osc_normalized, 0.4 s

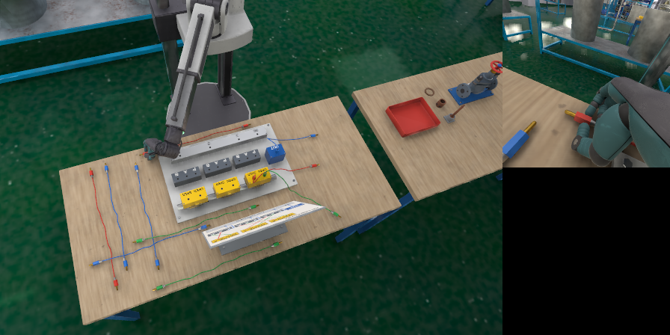R 493 -461 797, 0 -44 -90, -100 -6 3, 0, tips 18 32 104, 19 59 104, 6 36 86, -9 32 78, -18 32 71. Base. Camera 1344 -370 2276, -38 23 -90, 35 93 9

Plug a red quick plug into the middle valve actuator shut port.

[0.004, 0.000, 0.018, 0.000, 0.000, 0.000, 0.99, -0.003, 0.017, -0.007, 0.002, -0.019, -0.012, 0.005, -0.019, -0.041, 0.001, -0.009, -0.034, 0.011, -0.010, -0.041, 0.000, 0.000, 0.000]
